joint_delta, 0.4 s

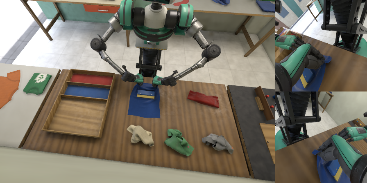R joints 55 45 -76 99 101 -72 -74, 335 -83 42, -10 -1 -99, -50 86 4, 0, tips 14 41 124, 21 51 126, 2 46 125, -12 47 122, -28 49 110. L joints 70 46 -95 100 112 -63 -78, 336 86 42, -9 1 -100, 51 86 -4, 0, tips 12 -43 123, 21 -51 126, 3 -49 125, -12 -47 121, -28 -49 109. Torso joints 312. Base. Camera 931 -22 962, -47 -5 -88, -12 99 1

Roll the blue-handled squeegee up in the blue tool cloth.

R524493527469541481574500t505531484i498480491m503491495r500500500l500500500 L521500527471548479565500t506472486i498521490m501508495r500500500l501499500 B500500500
